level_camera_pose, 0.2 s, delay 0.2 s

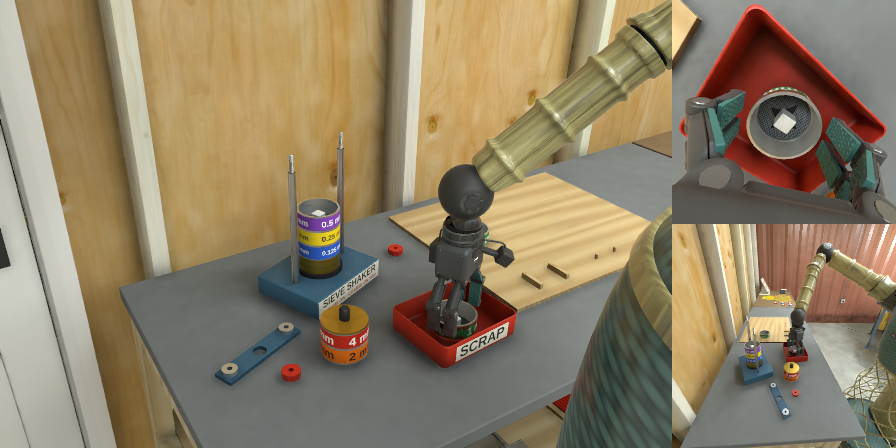R 202 677 926, 0 100 0, -54 0 -84, 94. Camera 718, 0 48 88, 100 0 0
R550669481500600500446500416094

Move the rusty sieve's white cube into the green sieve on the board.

R550663481500600500421500439094
